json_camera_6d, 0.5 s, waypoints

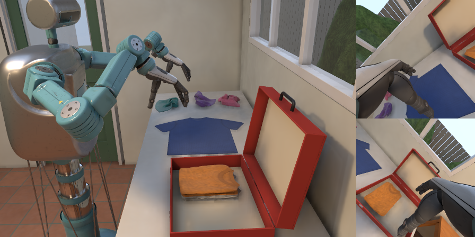R -36 -50 1002, 5 92 38, 99 -9 11, 96, tips 15 -12 123, 21 106 124, 4 106 125. L -7 -193 1459, 4 92 38, -99 9 -11, 96, tips 15 12 123, 21 -106 124, 4 -106 125. Base. Camera 749, -5 -92 -38
{"right": {"position": [-0.036, -0.050, 1.002], "rotation": [-0.134, -0.372, 0.918, 0.990, -0.093, 0.106], "gripper": 0.096, "thumb": [0.015, -0.012, 0.123], "index": [0.021, 0.106, 0.124], "middle": [0.004, 0.106, 0.125]}, "left": {"position": [-0.007, -0.193, 1.459], "rotation": [0.134, 0.372, -0.919, -0.990, 0.092, -0.107], "gripper": 0.096, "thumb": [0.015, 0.012, 0.123], "index": [0.021, -0.106, 0.124], "middle": [0.004, -0.106, 0.125]}, "base": [0.000, 0.000, 0.000]}

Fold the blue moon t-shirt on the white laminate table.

{"right": {"position": [-0.036, -0.050, 1.003], "rotation": [-0.133, -0.372, 0.919, 0.990, -0.092, 0.107], "gripper": 0.096, "thumb": [0.015, -0.012, 0.123], "index": [0.021, 0.106, 0.124], "middle": [0.004, 0.106, 0.125]}, "left": {"position": [-0.006, -0.193, 1.460], "rotation": [0.133, 0.371, -0.919, -0.990, 0.092, -0.107], "gripper": 0.096, "thumb": [0.015, 0.012, 0.123], "index": [0.021, -0.106, 0.124], "middle": [0.004, -0.106, 0.125]}, "base": [0.028, 0.153, -0.060]}
